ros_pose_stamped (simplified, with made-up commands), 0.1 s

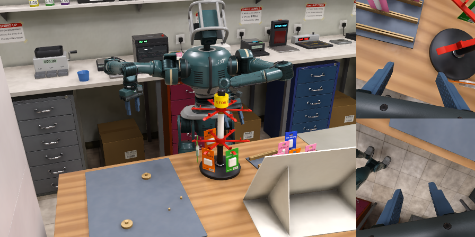R 379 -422 248, -1 1 -100, 70 -72 -1, 46. L 417 76 157, 51 17 -85, 31 -95 0, 76. Base. Camera 1918 -321 907, -90 7 -42, 9 100 -3
right_pose: {position: {x: 0.3787, y: -0.4222, z: 0.2480}, orientation: {x: -0.926, y: -0.377, z: 0.002, w: 0.005}}
right_gripper: {position: 0.0463}
left_pose: {position: {x: 0.4173, y: 0.0762, z: 0.1567}, orientation: {x: -0.949, y: -0.153, z: -0.274, w: 0.043}}
left_gripper: {position: 0.0759}
base: {forward: 0.0000, left: 0.0000, turn_left: 0.000}

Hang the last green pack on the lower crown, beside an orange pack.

right_pose: {position: {x: 0.3786, y: -0.4225, z: 0.2480}, orientation: {x: -0.926, y: -0.377, z: 0.002, w: 0.005}}
left_pose: {position: {x: 0.4432, y: 0.1221, z: 0.1568}, orientation: {x: -0.948, y: -0.153, z: -0.274, w: 0.045}}
